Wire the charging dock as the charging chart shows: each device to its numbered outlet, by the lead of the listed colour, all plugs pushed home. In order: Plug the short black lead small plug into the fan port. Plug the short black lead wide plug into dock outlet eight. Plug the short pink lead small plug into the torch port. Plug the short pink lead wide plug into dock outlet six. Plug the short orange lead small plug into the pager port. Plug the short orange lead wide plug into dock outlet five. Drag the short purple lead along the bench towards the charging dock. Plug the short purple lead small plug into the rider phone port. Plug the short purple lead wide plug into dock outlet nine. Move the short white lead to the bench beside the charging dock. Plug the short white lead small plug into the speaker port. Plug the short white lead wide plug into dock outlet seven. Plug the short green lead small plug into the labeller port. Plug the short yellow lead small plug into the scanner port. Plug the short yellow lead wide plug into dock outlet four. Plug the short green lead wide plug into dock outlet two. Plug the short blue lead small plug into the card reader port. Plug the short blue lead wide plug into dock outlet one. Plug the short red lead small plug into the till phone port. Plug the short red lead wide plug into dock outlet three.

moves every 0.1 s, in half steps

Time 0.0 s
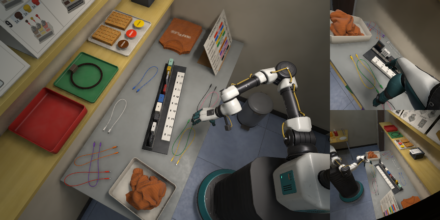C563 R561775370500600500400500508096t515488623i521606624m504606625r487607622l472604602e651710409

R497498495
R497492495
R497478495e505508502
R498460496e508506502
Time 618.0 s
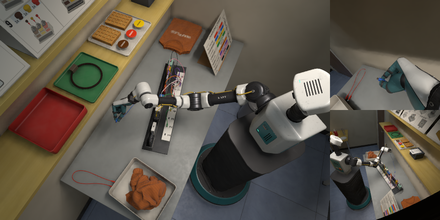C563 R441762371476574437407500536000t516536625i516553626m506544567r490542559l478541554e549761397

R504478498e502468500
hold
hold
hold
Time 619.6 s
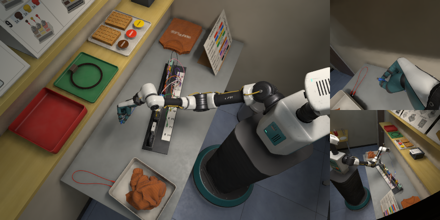C563 R451759366476574437407500536000t516536625i516553626m506544567r490542559l478541554e560758392

B489513500
B499507497
R481510510500500498500 B507510491
R486508503 B514520484
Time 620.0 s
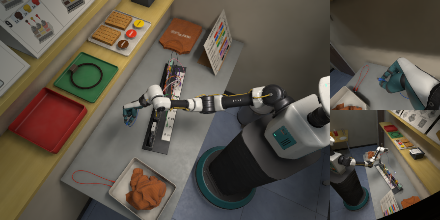C563 R455760366475574437407501537000t516536625i516553626m506544567r490542559l478541554e564757389

B519531477
B524540471
B528548465
B533553460
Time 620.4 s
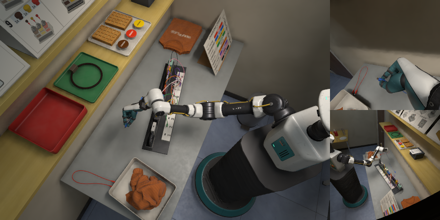C563 R455759362471574439410500544000t516536625i516553626m506544567r490542559l478541554e566757377

B535556457
B537558455
B538560454
B537559455
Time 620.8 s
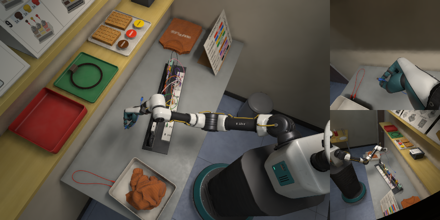C563 R455760360463574444416500555000t516536625i516553626m506544567r490542559l478541554e567757361

B536557457
B533553460
B529548464
B524540470
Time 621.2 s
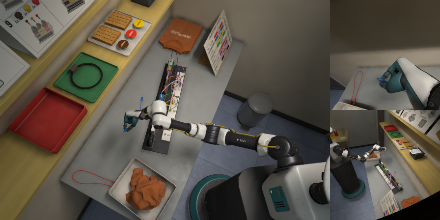C563 R455760356457574448423500564000t516536625i516553626m506544567r490542559l478541554e567757345

B519531476
B513522484
R504496504 B508513491
hold
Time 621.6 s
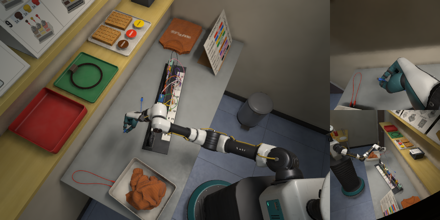C563 R455760355455574451427500568000t516536625i516553626m506544567r490542559l478541554e567757338

hold
hold
hold
hold
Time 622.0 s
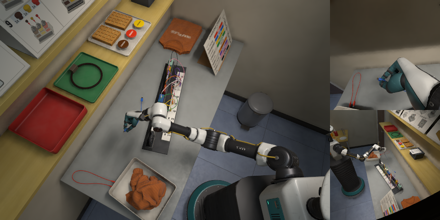C563 R455760356454574450427500568000t516536625i516553626m506544567r490542559l478541554e566757338

R500462479491494505500
R501426472480486508500
R505392466471480513500
R506386465467478515500t501509497i501491497m500500499l501500499
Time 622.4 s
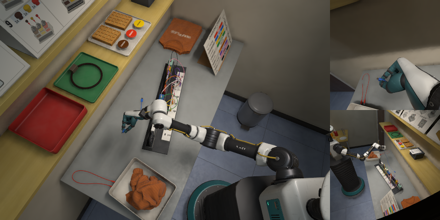C563 R455748350455566439422504562000t516536625i516553626m506544567r490542559l478541554e565753341

R509388466468480517500t502510497i502490497r500501499
R510400472474482516500t502512496i502489496m500501498r500501498l500501498
R510416477478484514500t502512496i502488496m500501498
R510430484482488509500t502514495i502487495m500501498r500501498l500501498
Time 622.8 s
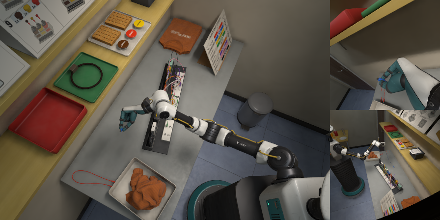C563 R456728344458548423414506551000t516536624i517553626m506545565r490542557l478541552e564747346

R510444488486490507500t502512496m500500498
R511446492488492507500t501508498i501491497
R513452491488492506500t501506498i501493498m500500501r500499501l500499501
R515452490489492506500
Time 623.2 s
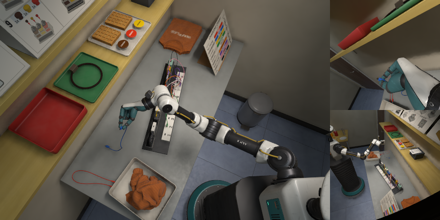C563 R458718342461538416411507545000t516536624i516554626m506545563r490543556l478542551e563743348

R516454492490492507500m500499503r500499502l501499502
R518454491492490506500
R519456490491490505500
R522454491491490505500
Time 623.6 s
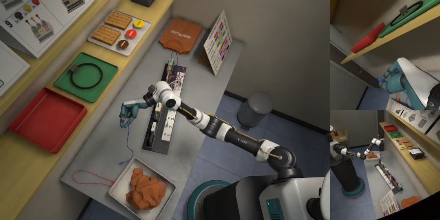C563 R461709341465531412408506538000t516535624i516553626m506544566r490542558l479541553e564740350

R525454491491490505500
R527454491491488505500
R529454487491486505500
R534454487493484504500
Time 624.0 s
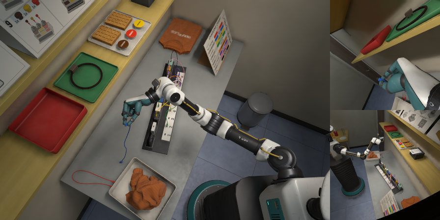C563 R466701339471525407405505531000t516535624i516553626m506544566r490542558l479541553e565737353

R543448482491482505500
R553442481490478503500
R570430474488470504500
R584422472489466506500t501508498i501493498r500500501l500500501
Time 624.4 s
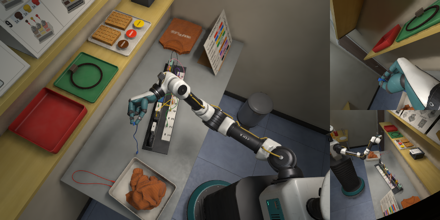C563 R476689335485518403401504516000t516535624i516553626m506544566r490542558l479541553e567733358

R589424467489464506500t501510497i501492497r499500500
R585430469489464506500t501511497i502490497m500501499l500500499
R571442472491470505500t501512496i502489496m500501498r500501498l500501498
R557454479493476504500t501512496i502488496
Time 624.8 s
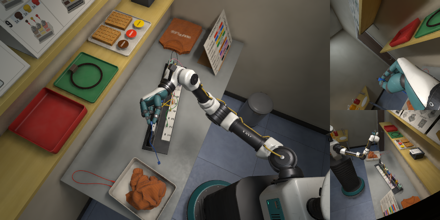C563 R493676330507511401400501493000t516536624i517553626m506545565r490542558l478541553e571728363

R533474485t501513496i502486495m500500498r500501498
R514488493498494501500t501509497i501490496l500500499
Rt501506499i501493498
Rt501507498m500500501r500499501l500499501
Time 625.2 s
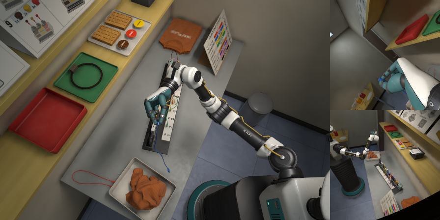C563 R497673328513509401401500487000t516536624i516553626m506545564r490543557l478541551e571727364

Rm500500502r500499502l501499502
R504496498m500500503
hold
hold
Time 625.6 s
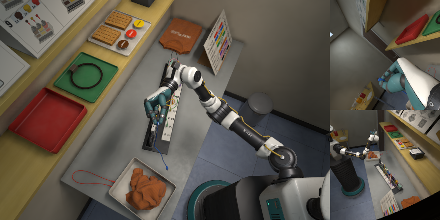C563 R497673328513509401401500487000t516536625i516553626m506544566r490542559l479540553e571727364

hold
hold
hold
hold
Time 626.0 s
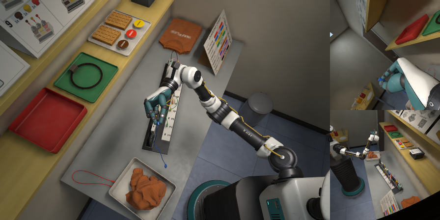C563 R497673328513509401401500487000t516536625i516553626m506545567r490542559l479540553e571727364

hold
hold
hold
hold
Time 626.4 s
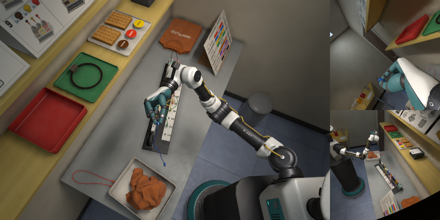C563 R497673328513509401401500487000t516536625i516553626m506545567r490542559l479540553e571727364

hold
hold
hold
hold
